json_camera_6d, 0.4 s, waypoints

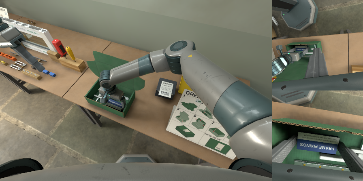R -137 90 807, 0 56 83, -92 -33 22, 119. L -420 -98 545, 28 63 73, -87 -14 46, 0. Base. Head 0 56. Camera 737, 0 -56 -83
{"right": {"position": [-0.137, 0.090, 0.807], "rotation": [-0.395, 0.764, -0.511, -0.919, -0.327, 0.221], "gripper": 0.119}, "left": {"position": [-0.420, -0.098, 0.545], "rotation": [-0.393, 0.767, -0.508, -0.875, -0.141, 0.463], "gripper": 0.000}, "base": [0.000, 0.000, 0.000], "head": [-0.001, 0.978]}

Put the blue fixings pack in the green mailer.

{"right": {"position": [-0.137, 0.079, 0.791], "rotation": [-0.395, 0.764, -0.511, -0.919, -0.326, 0.222], "gripper": 0.119}, "left": {"position": [-0.420, -0.098, 0.545], "rotation": [-0.393, 0.766, -0.509, -0.875, -0.141, 0.463], "gripper": 0.000}, "base": [0.000, 0.000, 0.000], "head": [-0.001, 0.977]}
